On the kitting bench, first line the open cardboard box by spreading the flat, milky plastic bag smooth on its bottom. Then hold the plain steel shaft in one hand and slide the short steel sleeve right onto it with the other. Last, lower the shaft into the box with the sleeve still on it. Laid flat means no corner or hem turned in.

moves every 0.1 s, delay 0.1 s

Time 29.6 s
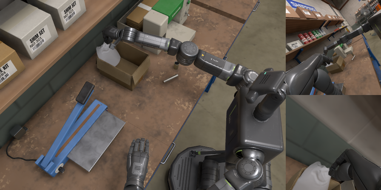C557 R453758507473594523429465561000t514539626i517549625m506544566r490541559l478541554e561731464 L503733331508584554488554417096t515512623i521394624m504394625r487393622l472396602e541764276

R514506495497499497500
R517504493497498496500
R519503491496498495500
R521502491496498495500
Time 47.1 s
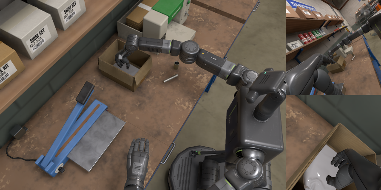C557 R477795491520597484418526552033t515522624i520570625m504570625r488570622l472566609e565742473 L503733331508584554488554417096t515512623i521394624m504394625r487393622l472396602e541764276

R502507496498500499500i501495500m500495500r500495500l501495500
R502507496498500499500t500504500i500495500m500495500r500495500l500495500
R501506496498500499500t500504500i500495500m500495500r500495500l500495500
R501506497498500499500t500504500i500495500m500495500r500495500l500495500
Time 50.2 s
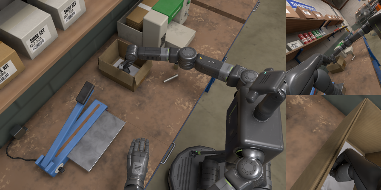C557 R481812483529592474421539548000t515541624i521551626m504550625r488551622l472553609e564751471 L503733331508584554488554417096t515512623i521394624m504394625r487393622l472396602e541764276

R509499492497499496500
R510499493497499496500
R509499493498500496500t501504498i500495498m500498499r500498500l500499500
R509499493498500496500t501510497i500491497m500496499r500496500l500496500
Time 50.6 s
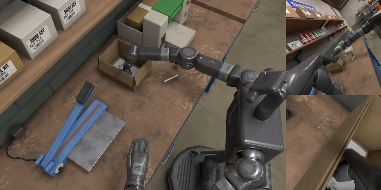C557 R485812480535589470423545546000t515541624i521551626m504549625r488551622l472553609e565751472 L503733331508584554488554417096t515512623i521394624m504394625r487393622l472396602e541764276

R508499493498500496500t502514495i499489496m500495498e498497498
R507499493498500497500
R506499493498499497500
R506499493498499497500
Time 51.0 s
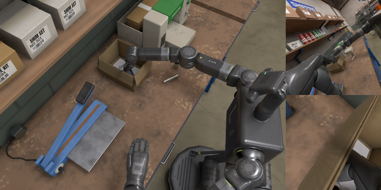C557 R487812477539586468425550544000t514542624i521549625m504548625r488547622l472549609e565750472 L503733331508584554488554417096t515512623i521394624m504394625r487393622l472396602e541764276

R506499492498500497500
R506499493498500497500
R507499493498500497500
R507499493498500497500
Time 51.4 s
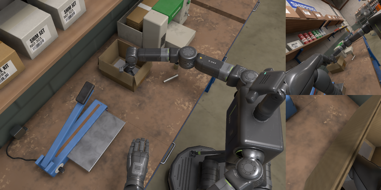C557 R489812473543584466428555542000t514542624i521549625m504548625r488547622l472549609e565750472 L503733331508584554488554417096t515512623i521394624m504394625r487393622l472396602e541764276

R506499494498500498500
R504499495498500498500
R503499497
hold
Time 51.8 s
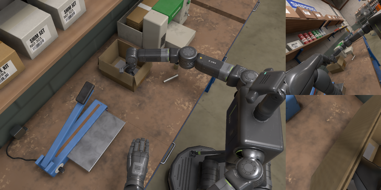C557 R491812471545581464429558541000t514542624i521549625m504548625r488547622l472549609e565751472 L503733331508584554488554417096t515512623i521394624m504394625r487393622l472396602e541764276

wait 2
Rt502509497i500495498m500500499r500504500l500504500
hold
R502500501t502513495i499491496m501497498r500499500l500502500
R501501501i499490496l500497500
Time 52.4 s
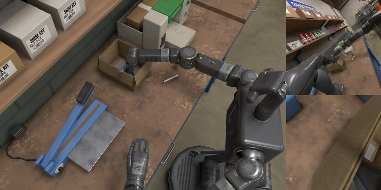C557 R491812471545582464429558541000t514542624i521549625m504549625r488550622l472552609e565751472 L503733331508584554488554417096t515512623i521394624m504394625r487393622l472396602e541764276

R501501501
R500500502
R500497503i498492497
R500492503
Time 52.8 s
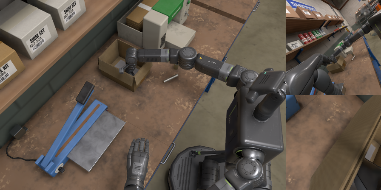C557 R490813472545582464429558541000t514541624i522547625m505548625r488547622l472549609e564751471 L503733331508584554488554417096t515512623i521394624m504394625r487393622l472396602e541764276

R500483503501500502500
R499477506502500503500
R498477515503500505500t503513495
R497482522504500507500i500494497m500498499r500504500l500504500
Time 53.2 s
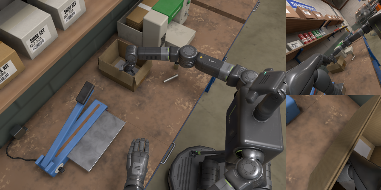C557 R489806474543583465428555542000t514542624i521549625m505548625r488547622l472549609e565747473 L503733331508584554488554417096t515512623i521394624m504394625r487393622l472396602e541764276

R495485529506501510500
R495488530506501510500
R496491526505501508500t502507498i499496498m500499499
R497493517504500506500t501502500i499498500m499500500
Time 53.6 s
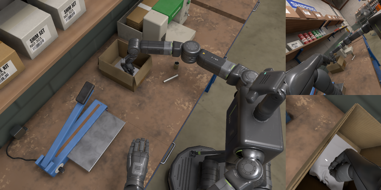C557 R487801486532591472422542547000t514543623i522550625m504549625r488551622l472552609e569745479 L503733331508584554488554417096t515512623i521394624m504394625r487393622l472396602e541764276

R499496508t501501500
Rt501501499i500498499
Rm501500500
hold
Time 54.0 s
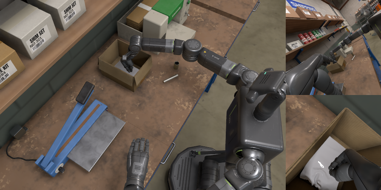C557 R486800489528592475420537548000t514541624i522551626m503550625r488551622l472552609e570745480 L503733331508584554488554417096t515512623i521394624m504394625r487393622l472396602e541764276

R502500499499500499500
R505504496497500498500e498499498
R509509491494500496500
R514514488492500493500
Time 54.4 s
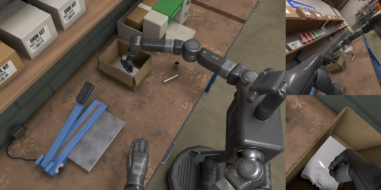C557 R487802488530591472421540547000t514541623i522551625m505550625r488551622l472552609e570745480 L503733331508584554488554417096t515512623i521394624m504394625r487393622l472396602e541764276

R517517485491499491500
R517517485492499492500
R515515487494499494500
R512511490496500496500i499497499
